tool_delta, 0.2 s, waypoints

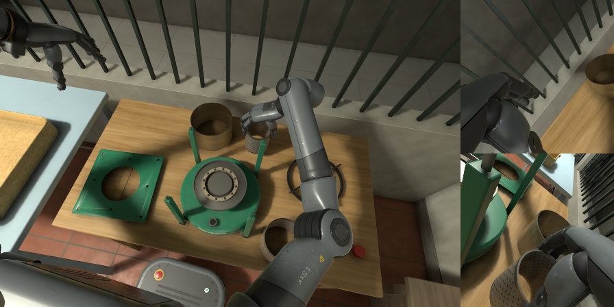R 104 667 459, 0 100 0, -97 0 26, 75, tips 17 2 124, 28 93 125, 6 94 125, -13 42 57. L -364 415 467, 0 100 0, -51 0 -86, 96, tips 17 13 122, 29 -106 123, 6 -107 125, -18 -107 121. Base. Camera 1520, 1 87 49, 100 -1 0

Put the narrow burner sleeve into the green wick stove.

R499502495500500500485t502528499i499486501m500484499r500499500 L500500500
